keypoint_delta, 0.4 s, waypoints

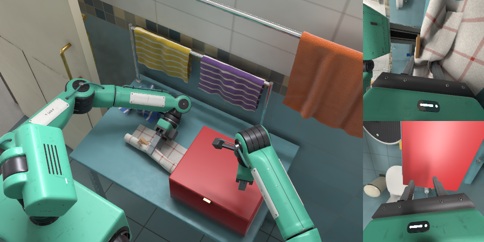R 169 1096 555, -1 100 0, 22 0 98, 50. L -126 1291 762, -50 37 -78, 18 93 33, 43. Base. Camera 1328, -1 82 57, 100 1 0

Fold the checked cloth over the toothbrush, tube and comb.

R500500500 L499496499503515505497487495 B500500500
